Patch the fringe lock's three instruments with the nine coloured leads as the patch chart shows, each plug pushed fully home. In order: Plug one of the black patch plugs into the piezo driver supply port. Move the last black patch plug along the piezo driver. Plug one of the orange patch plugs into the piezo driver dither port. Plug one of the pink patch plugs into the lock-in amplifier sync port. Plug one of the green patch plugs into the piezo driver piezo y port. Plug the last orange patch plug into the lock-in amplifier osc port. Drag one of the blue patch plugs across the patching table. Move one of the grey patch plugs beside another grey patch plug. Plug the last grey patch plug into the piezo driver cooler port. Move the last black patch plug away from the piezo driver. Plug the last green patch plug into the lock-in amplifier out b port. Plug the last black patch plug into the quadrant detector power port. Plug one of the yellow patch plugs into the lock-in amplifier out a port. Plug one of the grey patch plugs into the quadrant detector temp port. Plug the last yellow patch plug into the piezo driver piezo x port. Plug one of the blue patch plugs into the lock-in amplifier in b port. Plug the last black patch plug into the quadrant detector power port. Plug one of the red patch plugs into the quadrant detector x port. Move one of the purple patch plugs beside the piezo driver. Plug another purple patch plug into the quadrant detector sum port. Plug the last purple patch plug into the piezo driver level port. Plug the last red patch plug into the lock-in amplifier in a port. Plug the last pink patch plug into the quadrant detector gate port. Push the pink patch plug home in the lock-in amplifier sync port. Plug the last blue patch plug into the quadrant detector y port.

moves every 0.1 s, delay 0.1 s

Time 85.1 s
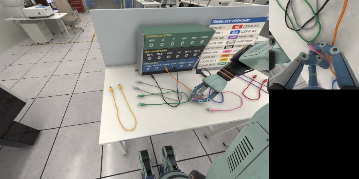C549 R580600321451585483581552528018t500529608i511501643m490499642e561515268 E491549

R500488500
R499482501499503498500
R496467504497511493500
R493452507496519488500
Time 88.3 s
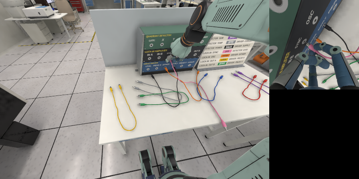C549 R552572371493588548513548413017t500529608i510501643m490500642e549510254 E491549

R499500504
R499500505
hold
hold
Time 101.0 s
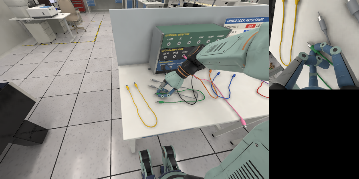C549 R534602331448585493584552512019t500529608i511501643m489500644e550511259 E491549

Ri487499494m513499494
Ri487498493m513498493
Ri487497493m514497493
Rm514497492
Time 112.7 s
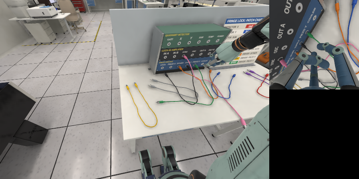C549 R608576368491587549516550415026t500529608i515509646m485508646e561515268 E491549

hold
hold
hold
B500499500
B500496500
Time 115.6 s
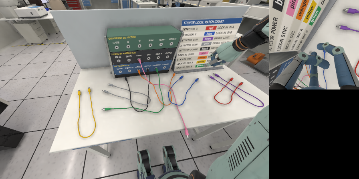C549 R608576368491587549516549415026t500529608i515509646m485508646e563515268 E491549

B500475500
B500478500
B500481500
B500485500
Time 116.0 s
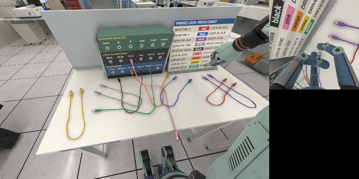C549 R608576368491587549516549415026t500529608i515509646m485508646e562515268 E491549

B499488500
B499491500
B500495500
hold
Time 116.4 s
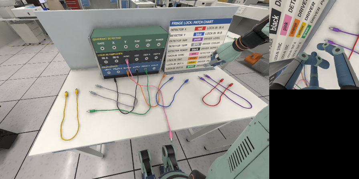C549 R608575368491587549516549415026t500529608i515509646m485508646e562515268 E491549

hold
hold
hold
hold
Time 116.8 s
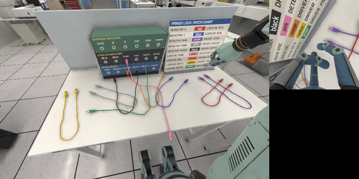C549 R608575368491587549516549415026t500529608i515509646m485508646e562515268 E491549

R496501498499493496500
R493502495499484491500
R489502493498476486500
R486503492498471483500
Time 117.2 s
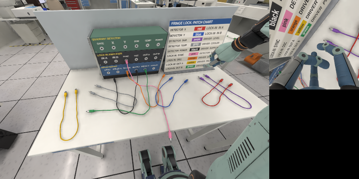C549 R606576366491588546534546418026t500529608i515509646m485508646e560514266 E491549

R484503491498467482500
R484503490497466482500
R485503490497466482500
R484503490497466483500
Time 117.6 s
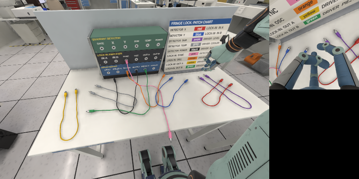C549 R599578362495592540579528446026t500529608i515509646m485508647e556513263 E491549

R485503490497466484500
R485504491496465484500
R484504491496464484500
R484503490497464484500
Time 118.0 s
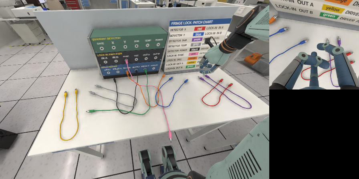C549 R593579358499594534600503494026t500529608i515509646m485508647e553511259 E491549

R485503490497465485500
R485503490496465485500
R485503491496465485500
R484503491496465485500
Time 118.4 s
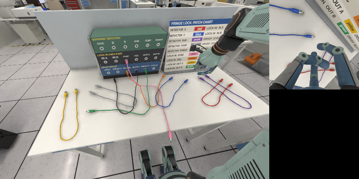C549 R586581353504595530587482546026t500529608i515509646m485508646e550510254 E491549

R484504493495465486500
R484504495495464486500
R485504497495464486500
R485503500495465486500
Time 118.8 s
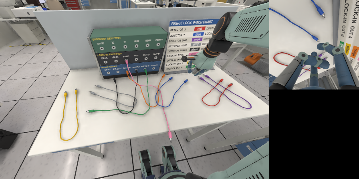C549 R579582350510596527545471585026t500529608i515509646m485508647e548509250 E491549

R484503502495465487500
R483504504495464487500
R484504506495464486500
R484503508495464486500
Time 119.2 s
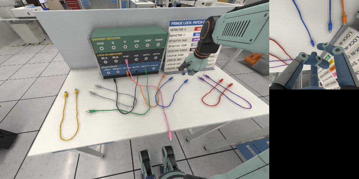C549 R572584351515595527489475596026t500529608i515509646m485508647e549509250 E491549

R484503508494464486500
R484504508494464486500
R484504508494465486500
R484504508494465486500
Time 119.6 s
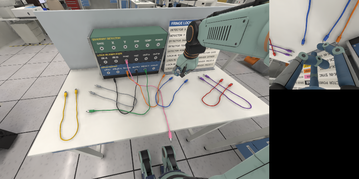C549 R565585355520594528436491576026t500529608i515509646m485508647e549509252 E491549

R484504508494465486500
R484504507494465486500
R483503507494465486500
R484503508494465485500
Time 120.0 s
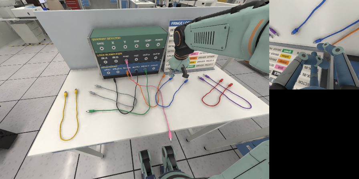C549 R558587359525592532405516527026t500529608i515509646m485508647e549510254 E491549

R484504508493464485500
R484504508493465485500
R484503508494466484500
R484504507494466484500
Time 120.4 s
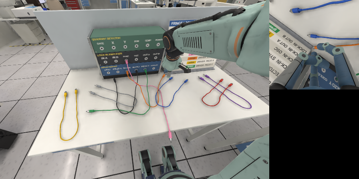C549 R552588362527589536409536479026t500529608i515509646m485508647e548510256 E491549

R484504507494466484500
R485504507494468485500
R488503506495474487500
R491502504497480490500
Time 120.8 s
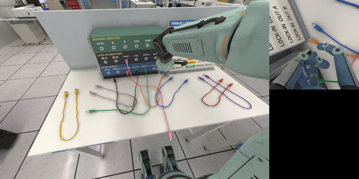C549 R545590365529586541441550437026t500529608i515509646m485508647e547511258 E491549

R495501502499489495500
hold
R500500500500500500500
hold
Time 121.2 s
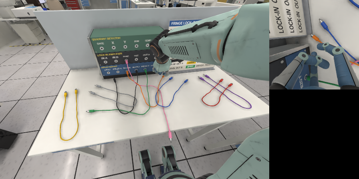C549 R543590366529585544453552429026t500529608i515509646m485508646e547511258 E491549

R501501501501501499500
R505507503506503494500
R508513505512504489500
R510517507516501488500
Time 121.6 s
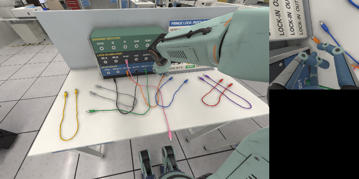C549 R546593367537578550456562435026t500529608i515509646m485508646e547511259 E491549

R511520507517498490500
R508521505512497495500
R504521504
R502513502
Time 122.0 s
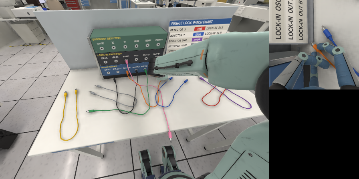C549 R549601370542565563464576446025t500529608i514507645m485507646e546512262 E491549

Ri501502502m500503501
Ri502507503m499508502
Ri502511504m498512503
Ri502515504m498516504
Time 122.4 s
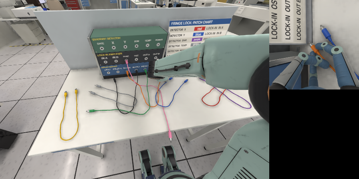C549 R549601371542565564464576446023t500529608i514505645m486505646e546512262 E491549

Ri503518504m497519504
Ri501517504m500517504
Ri482496491m518496491
Ri481495490m519495490
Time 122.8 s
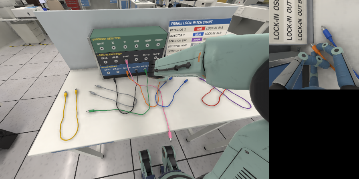C549 R549601371542565564464576447023t500529608i513507647m487507647e546512262 E491549

Ri483496490m517496490
Ri486500493m514501494
Ri486502494
Rm513503495
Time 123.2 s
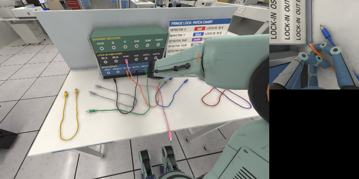C549 R549602370542565563464576446019t500529608i511503644m488503644e546512262 E491549

Ri487503495
hold
hold
hold
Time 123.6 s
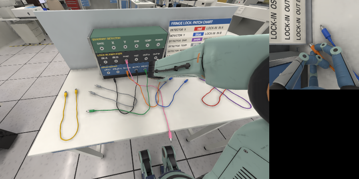C549 R549602371542565563464576446019t500529608i511503644m488504644e546512262 E491549

R501501499
R501499497
R501496496
R501494494
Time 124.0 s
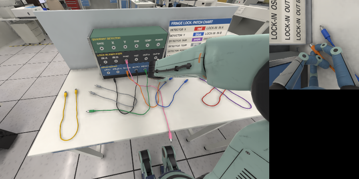C549 R549601369542565563464576446021t500529608i511506645m488506645e546512261 E491549

R501491493
R501486490501500499500
R498473483501498500500
R494460478501496501500
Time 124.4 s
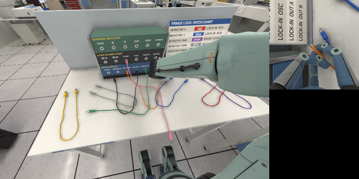C549 R549594364541564564465577446021t500529608i511507645m488507645e549509253 E491549

R485454480502492502500
R475453486503488502500
R469455489503485502500
R465457488503482502500
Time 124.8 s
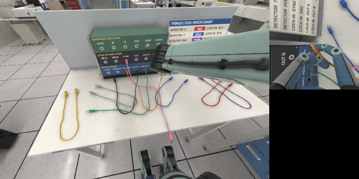C549 R539574358528562573472578444021t500529608i511507645m488507645e556507237 E491549

R460463487502479501500
R456472488501478499500
R450484490499476497500
R447497492497475496500
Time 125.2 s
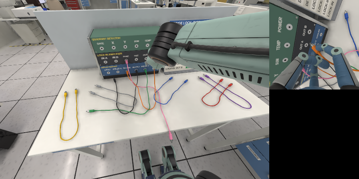C549 R516561352501562579496579438021t500529608i511507645m488507645e562507231 E491549

R454511502497479497500
R465522513497485497500
R479525519498492498500
R491521517
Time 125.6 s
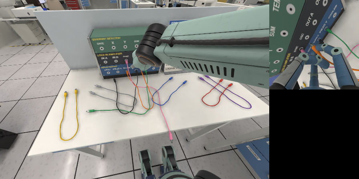C549 R504568356490565576510576436021t500529608i511507645m488507645e558507239 E491549

R498511510
hold
hold
hold
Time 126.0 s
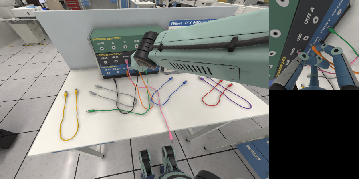C549 R503571359489565576510576436021t500529608i511507645m488507645e556507241 E491549

hold
hold
hold
hold
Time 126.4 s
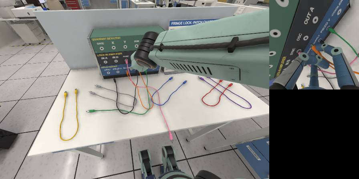C549 R503571359489565576510576436021t500529608i511507645m488507645e556507241 E491549

R499500501
R499498504499501501500
R500497508499502501500
R500497510499502500500
R499497509499502500500
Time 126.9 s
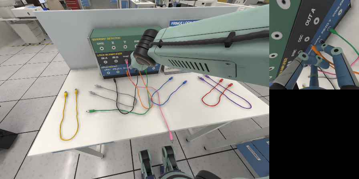C549 R503570361490565575508576435021t500529608i511507645m488507645e554507243 E491549

R499499507
R499500505
R499500504
R500499504
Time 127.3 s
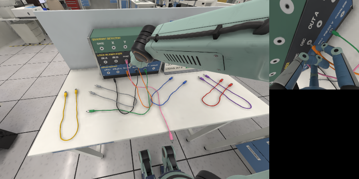C549 R503570364491566575507575434021t500529608i511507645m488507645e553508245 E491549

R500500505
R499500505
hold
hold
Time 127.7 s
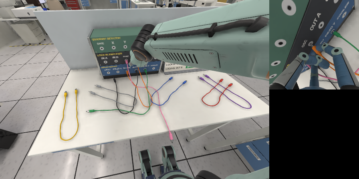C549 R502570365491566575507575434023t500529608i511509645m488509645e552508247 E491549

hold
R500501502
Ri491492497m509493497
Ri485489490m515489490
hold
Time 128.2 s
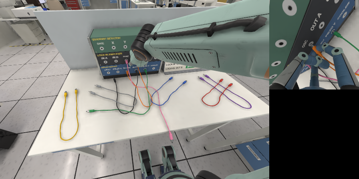C549 R502570365491566575507575434022t500529608i511508646m488508646e552508247 E491549

Ri485492490m515492490
Ri486496493m514496493
Ri487498493m514498493
hold
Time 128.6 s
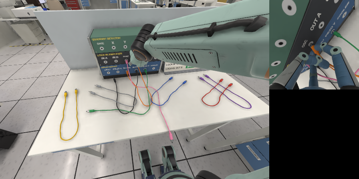C549 R502570365491566575507575434019t500529608i511503644m488503644e552508247 E491549

hold
hold
hold
Ri508504499m492504499
hold
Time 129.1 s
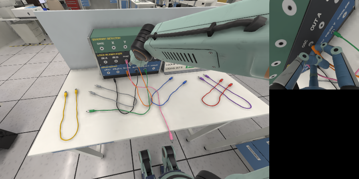C549 R502570365491566575507575434021t500529608i512504644m488505644e552508247 E491549

Ri508504499m492504499
Ri506504501m494504501
Ri500502502m500502502
Ri497500503m503500503
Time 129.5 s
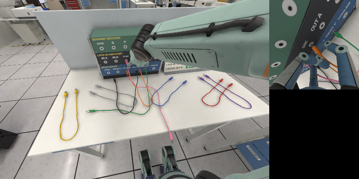C549 R502570366491566575507575434033t500529608i520509644m480509644e552508247 E491549

Ri495499502m504499502
Ri496499502m504499502
hold
hold
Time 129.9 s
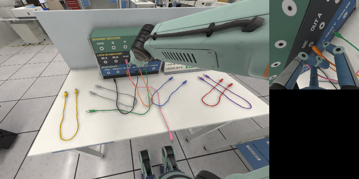C549 R502570366491566575507575434027t500529608i516509647m484509647e552508247 E491549

hold
hold
hold
R501500497493499499500
R502500494486498498500
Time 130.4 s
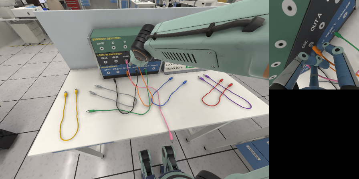C549 R502570366491567574507574434027t500529608i515508647m485509647e552508247 E491549

R502500493484497498500
R501501493485497498500
R501501496490498498500
R500500499
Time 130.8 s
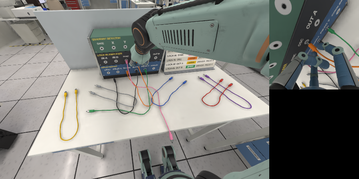C549 R503571362491582557512558419026t500529608i515508647m485509647e550509250 E491549

hold
hold
Ri492496500m509494499
Ri487493495m513493495
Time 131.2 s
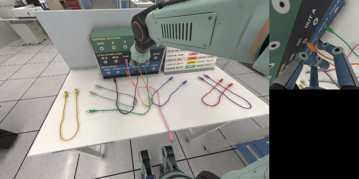C549 R503571362491582556513557419025t500529608i514508647m486508647e550509251 E491549

Ri487493494m513492494
Ri488493493m511494494
Ri484492490m516492490
Ri483494489m516494490
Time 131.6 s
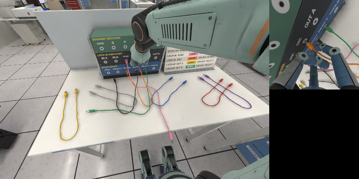C549 R503571362492582556513557419015t500529608i509502645m492502645e550509251 E491549

hold
Ri483497490
hold
Rm516497491
hold
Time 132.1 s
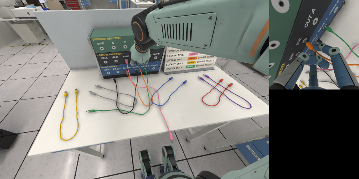C549 R503571362492582556513557419015t500529608i509501644m492501644e550509251 E491549

hold
R499501501
R499502502
R499502503
R499501504
hold
